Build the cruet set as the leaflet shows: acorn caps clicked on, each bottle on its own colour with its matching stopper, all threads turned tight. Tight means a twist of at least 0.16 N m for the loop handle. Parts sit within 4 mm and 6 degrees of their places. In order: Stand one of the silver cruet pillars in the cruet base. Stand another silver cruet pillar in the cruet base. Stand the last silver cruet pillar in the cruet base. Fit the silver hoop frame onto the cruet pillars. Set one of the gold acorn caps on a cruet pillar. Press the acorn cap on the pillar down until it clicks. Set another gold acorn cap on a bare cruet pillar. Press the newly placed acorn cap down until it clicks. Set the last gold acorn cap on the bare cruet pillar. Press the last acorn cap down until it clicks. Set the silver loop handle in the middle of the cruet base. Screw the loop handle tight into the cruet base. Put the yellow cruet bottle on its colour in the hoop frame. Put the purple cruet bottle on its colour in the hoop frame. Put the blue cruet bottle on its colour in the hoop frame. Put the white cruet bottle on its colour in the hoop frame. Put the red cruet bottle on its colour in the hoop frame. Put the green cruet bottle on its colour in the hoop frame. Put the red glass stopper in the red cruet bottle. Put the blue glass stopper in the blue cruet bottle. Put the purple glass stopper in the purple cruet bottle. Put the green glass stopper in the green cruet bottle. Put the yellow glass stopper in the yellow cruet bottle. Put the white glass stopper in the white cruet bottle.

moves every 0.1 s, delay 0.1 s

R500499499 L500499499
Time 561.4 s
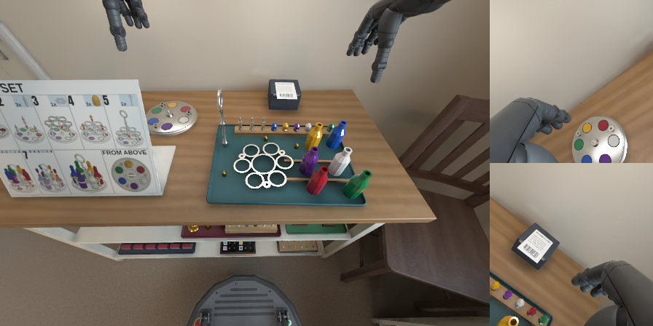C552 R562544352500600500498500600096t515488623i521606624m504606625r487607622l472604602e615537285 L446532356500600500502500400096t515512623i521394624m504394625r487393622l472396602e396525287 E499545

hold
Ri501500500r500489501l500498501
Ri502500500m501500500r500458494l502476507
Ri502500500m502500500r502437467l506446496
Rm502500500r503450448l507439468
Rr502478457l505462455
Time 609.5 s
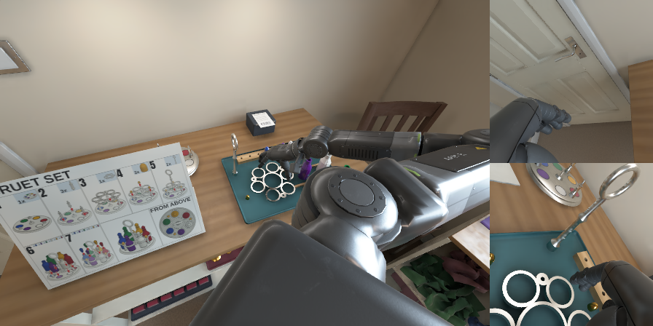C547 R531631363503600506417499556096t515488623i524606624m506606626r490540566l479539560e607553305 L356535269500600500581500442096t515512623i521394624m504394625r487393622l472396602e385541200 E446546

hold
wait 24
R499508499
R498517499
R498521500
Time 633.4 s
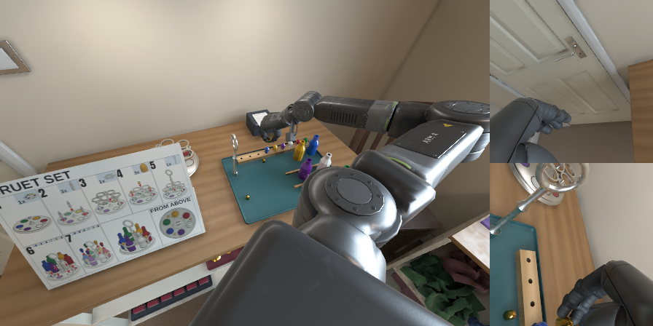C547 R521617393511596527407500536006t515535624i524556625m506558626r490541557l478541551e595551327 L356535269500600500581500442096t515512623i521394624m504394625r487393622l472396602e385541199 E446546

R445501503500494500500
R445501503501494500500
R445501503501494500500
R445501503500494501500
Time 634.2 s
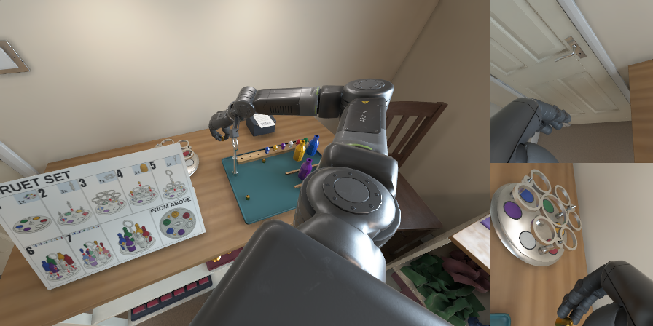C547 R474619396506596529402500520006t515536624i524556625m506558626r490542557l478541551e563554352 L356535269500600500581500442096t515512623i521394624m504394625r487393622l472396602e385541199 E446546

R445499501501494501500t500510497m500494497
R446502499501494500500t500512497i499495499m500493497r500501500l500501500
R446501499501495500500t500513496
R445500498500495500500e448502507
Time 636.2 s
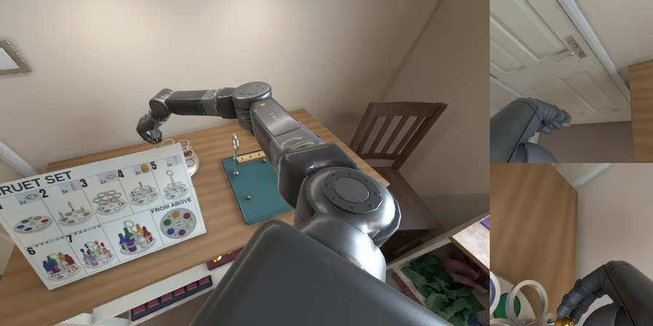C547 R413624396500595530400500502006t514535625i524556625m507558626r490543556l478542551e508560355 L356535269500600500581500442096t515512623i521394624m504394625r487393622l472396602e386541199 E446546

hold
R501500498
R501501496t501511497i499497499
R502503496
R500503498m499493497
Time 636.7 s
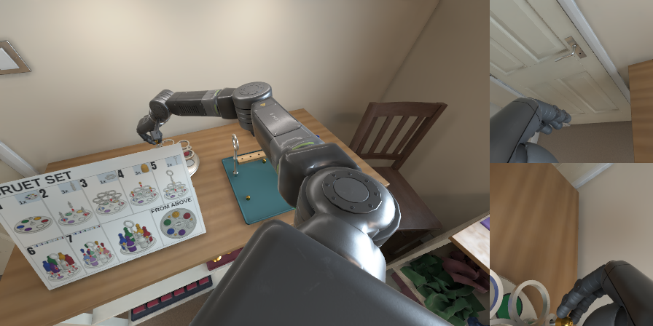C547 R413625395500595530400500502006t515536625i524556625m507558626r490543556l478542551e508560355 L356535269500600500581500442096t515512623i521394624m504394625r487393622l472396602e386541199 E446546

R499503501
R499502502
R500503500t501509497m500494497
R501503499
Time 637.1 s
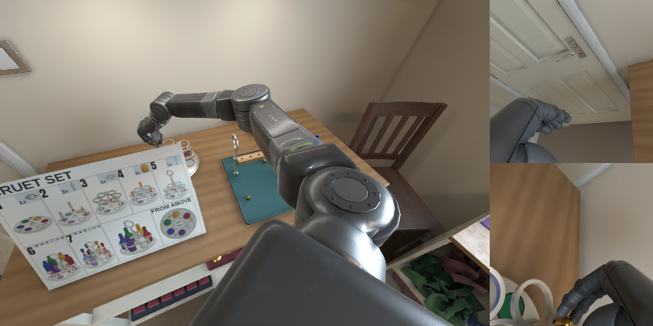C547 R412627396500596530400500502006t515536625i524556625m506558626r490543556l478542551e507562355 L356535269500600500581500442096t515512623i521394624m504394625r487393622l472396602e386541199 E446546

R501503498
hold
R501500498
R501500499
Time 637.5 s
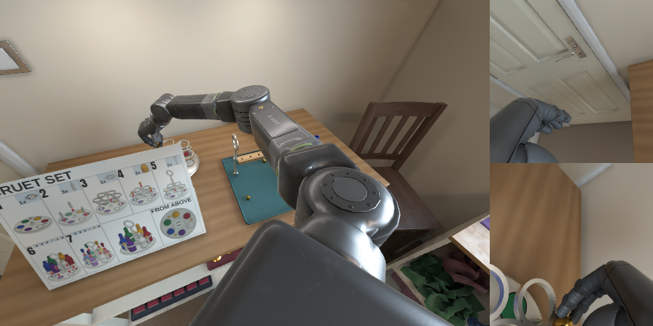C547 R412628395500595530400500502006t515536625i524556625m507558625r490543556l478542551e507562355 L356535269500600500581500442096t515512623i521394624m504394625r487393622l472396602e386541199 E446546

hold
Rt500511497
Rt500507498i499498499m500496498
R501500499500498500500t500501500i500499500m500499500
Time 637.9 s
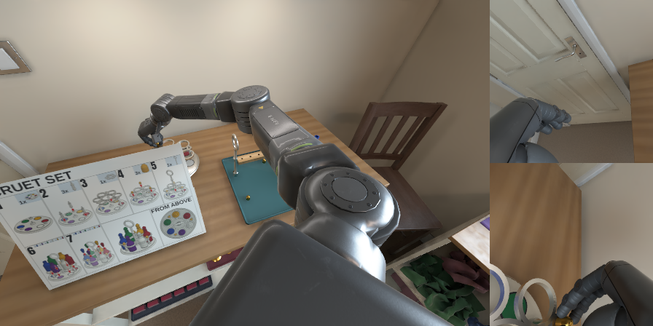C547 R412628395500595530400500502006t515536625i524556625m507558625r490543556l478542551e507562355 L356535269500600500581500442096t515512623i521394624m504394625r487393622l472396602e386541199 E446546

Rt500499500i500501500m500501500
R501499499500498500500t500498500i500502500m500501500
R501497499499499500500t500498500i500503500m500502500
R501491500497499500500t500498500i500503500m500503500
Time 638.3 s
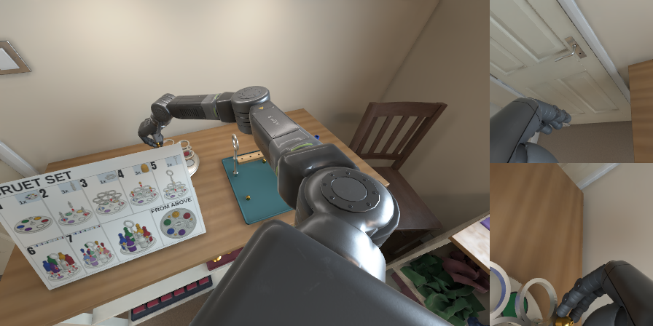C547 R413628395500596529400500499011t515533625i524558626m507560626r490543556l478542551e507563355 L356535269500600500581500442096t515512623i521394624m504394625r487393622l472396602e386541199 E446546

R500486501493500500500t500494500i500507500m500507500r500499502l500499502
R500486503488501500500t500495500m500505500r500497504l500499503
R500490503484502500500r500498506l501498505
R500492503483502500500r500499504l500499503
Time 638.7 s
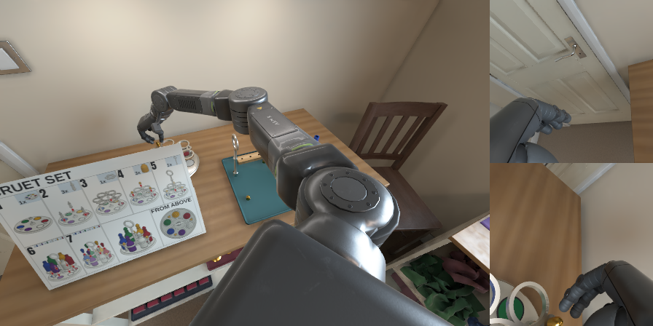C547 R413623396500599513400500500022t515528625i524565626m507566626r490540560l478541554e503563353 L356535269500600500581500442096t515512623i521394624m504394625r487393622l472396602e386541199 E446546

R499493502486501500500i499501500l501498503
R500495500492501500500r500500502l501499503
Rr500500502l501499503
Rr500500502
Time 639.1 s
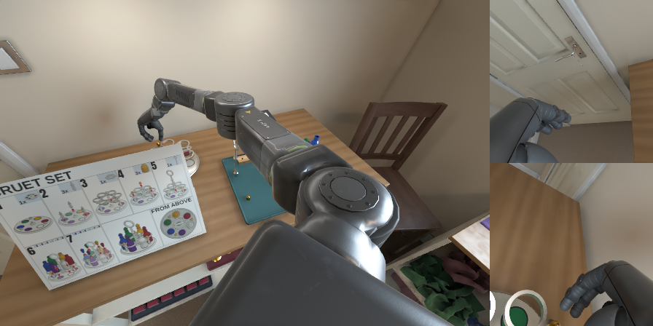C547 R412622396500600500400500502023t515528625i523566626m507566626r490540564l479539558e496564350 L356535269500600500581500442096t515512623i521394624m504394625r487393622l472396602e386541199 E446546

Rr500500502
R501499498r500500502l500500501
Rt500503500i500498500m499497500
R500500498t500507500i500495500m499494500
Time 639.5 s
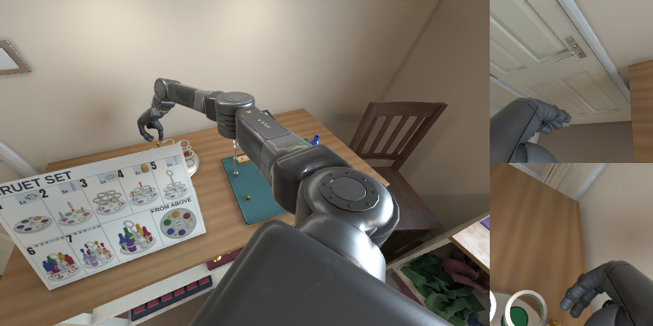C547 R412622396500600500400500502023t515528625i523566626m507566626r490540566l479539559e496564350 L356535269500600500581500442096t515512623i521394624m504394625r487393622l472396602e386541199 E446546

Ri500495500
R500500498t500506500i500494500m500494500
R501501498t500506500i500494500m500494500
R501502498t500506500i500494500m500494500
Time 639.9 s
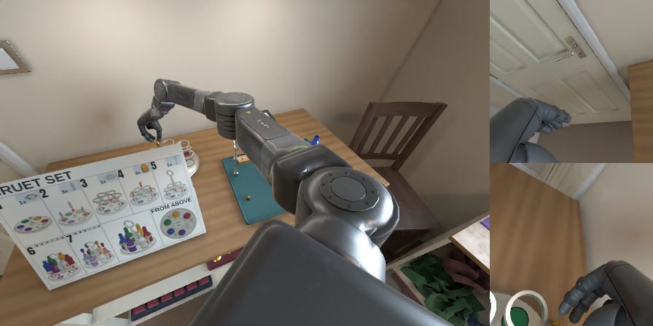C547 R412622396500600500400500502006t515536625i524558626m506557626r490540566l479539560e496564350 L356535269500600500581500442096t515512623i521394624m504394625r487393622l472396602e386541199 E446546

R501501499t500506500i500494500m500494500
R501501499t500504499i500495499m500497499
Rt501513496i499494498m500494497r500500499l500500499
R501502499t503529486i497487494m499487492r500500497l501500498
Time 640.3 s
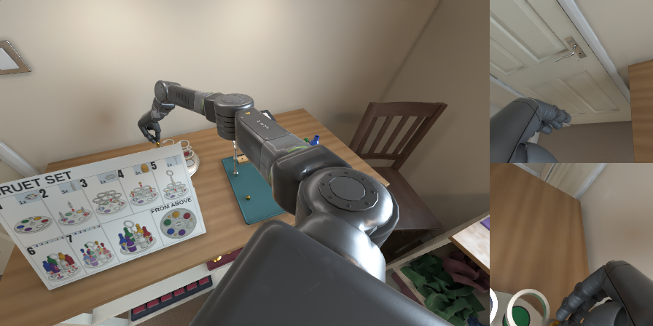C547 R412624396500600500400500502000t515543624i524552625m506552625r490540566l479539560e496565350 L356535269500600500581500442096t515512623i521394624m504394625r487393622l472396602e386541199 E446546

R501504499t506539477i495482491m498482489l501500497
R501506498t504529484i496486493m499486492r500500497l501501497
R501508498t503518491i497491496m499491496r500500497
R501513499t501510495i498493497m500495497r500500497l501500498
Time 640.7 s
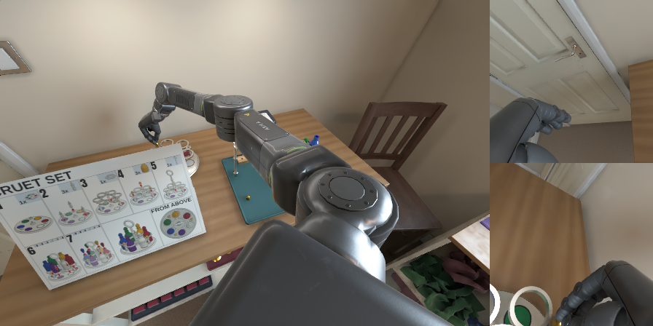C547 R412625396500600500400500502000t515549622i523553625m506550624r490540562l479539556e495565350 L356535269500600500581500442096t515512623i521394624m504394625r487393622l472396602e385541199 E446546

R501518500t501504498i500494498m501498499r500500497l500500498
R501520499t501500500i499497499m501500500r500501498l500501498
R502522499r500501500l500501500
R503520500t500502500r500501502l500500502
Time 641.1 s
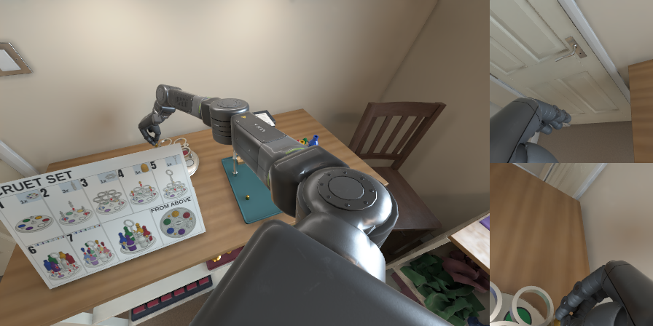C547 R410626398498600500400498502000t516548622i525554626m505550623r490541560l479540554e492567350 L356535269500600500581500442096t515512623i521394624m504394625r487393622l472396602e385541201 E446546

R503517500t500503499i498495498m501499500r500500502
R504509500
R503499500t500505498i498493497m500497499
R502489500
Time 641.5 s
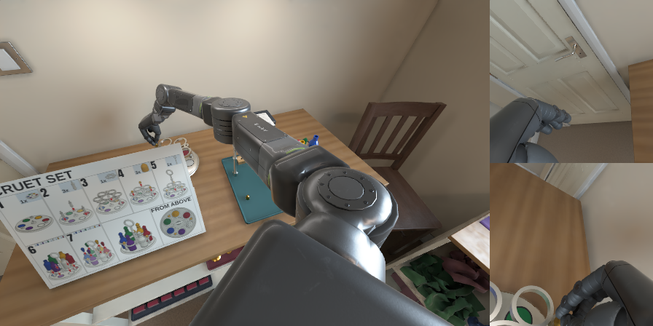C547 R412625396500600500400500502000t516549622i525554626m506550624r490541562l479540556e494566350 L356535269500600500581500442096t515512623i521394624m504394625r487393622l472396602e385541200 E446546

R502482500t500507497i497492497m500496498e507487505
R502483499t501509497m500495498
R502490498t501510496i497492497
Rt501511495m500495497
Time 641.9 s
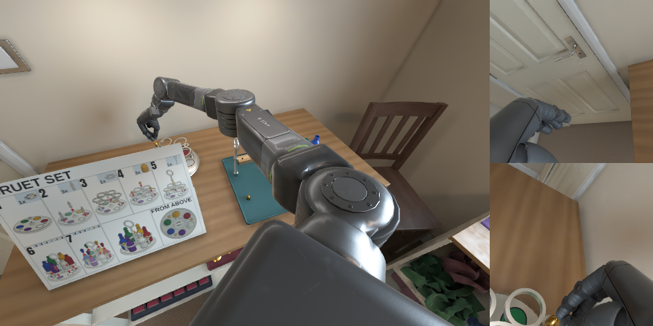C547 R412620396500600500400500502000t516549622i524554626m506550624r490541562l479540556e497562351 L356535269500600500581500442096t515512623i521394624m504394625r487393622l472396602e386541199 E446546

Rt501512495i498490497m500494497
R502499499t501512494i498490496
R513497498500499500500t500506497i498494497m499498498
R528495497500497500500t499492500i500504499m500508500r500500502l500500502
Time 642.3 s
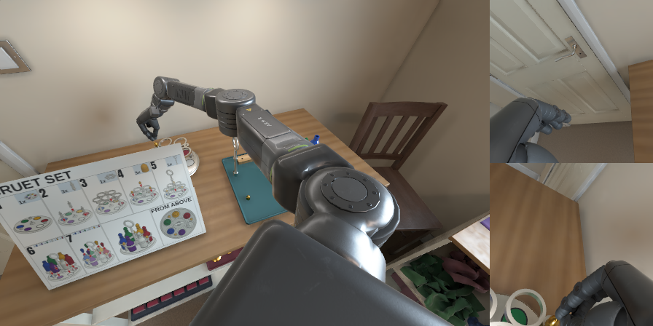C547 R414620396500600500400500501000t516549622i525553625m506550624r490541562l479540556e500562352 L356535269500600500581500442096t515512623i521394624m504394625r487393622l472396602e386541199 E446546

R543497497500495500500t499479502i500513501m500516502r500499503
R551502496500494501500t499477502i501513500m500517502r500499503
R553505496500493501500i500510500r500500502l500500502
R552506496500492500500t500494500i499504500m500504500r500500502e547500505
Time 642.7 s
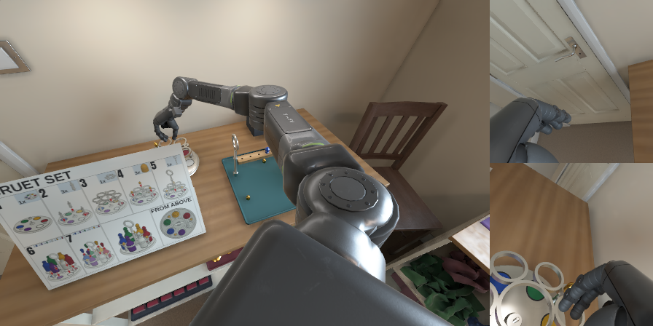C547 R433621395499600501400499493024t515527624i525566625m506567626r490540565l478540558e522563358 L356535269500600500581500442096t515512623i521394624m504394625r487393622l472396602e385541199 E446546

R552506496500491499500t500499501i499501500e543498502
R552506496499491499500l501499501
R552506496499491500500
R552506496500490500500
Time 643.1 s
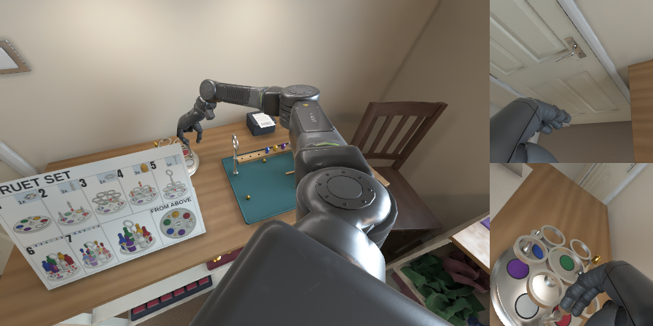C547 R455624394500600501402500480026t515526625i524567625m506568626r490540566l479539560e541562358 L356535269500600500581500442096t515512623i521394624m504394625r487393622l472396602e386541199 E446546

R552506496500490500500
R552506496499490500500
R552506496499490500500
R551506496500490499500
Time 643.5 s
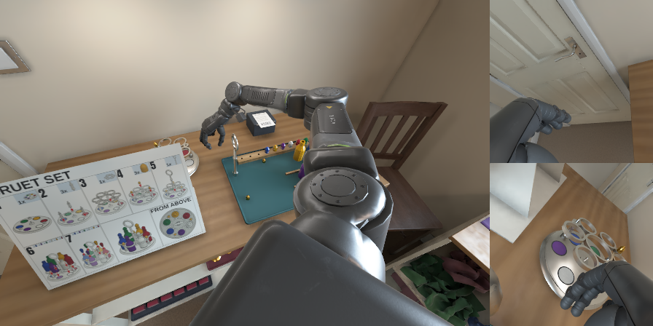C547 R474626393499600500405499468026t515526625i524567625m506568626r490540566l479539560e552562356 L356535269500600500581500442096t515512623i521394624m504394625r487393622l472396602e385541199 E446546

R551506496500491499500
R552506496500491500500
R552506496500491500500
R552506496500492500500
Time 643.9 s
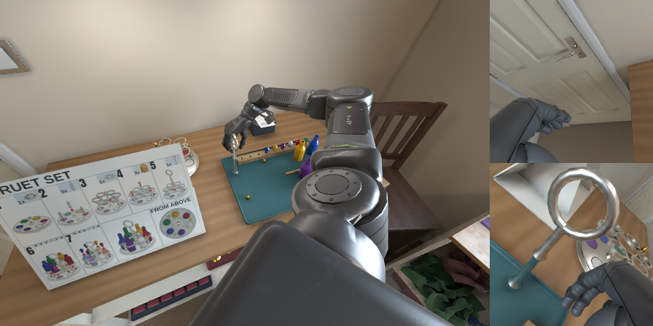C547 R496630392499600501411500455026t515526625i524567625m506568626r490540566l479539560e564559352 L356535269500600500581500442096t515512623i521394624m504394625r487393622l472396602e385541199 E446546

R551507496500493499500
R550508496500493499500
R544509497
R535511497499498500500
